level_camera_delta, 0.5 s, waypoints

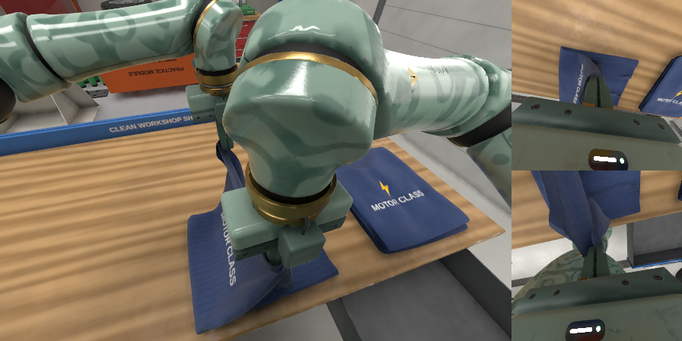R 29 264 106, 2 100 -2, 95 -1 30, 3. L -61 269 345, 1 100 1, 95 -1 30, 2. Base. Head 0 46. Camera 1333, 0 72 70, 100 0 0

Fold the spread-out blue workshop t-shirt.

R477500491500500500497 L475501491500500500498 B508479497
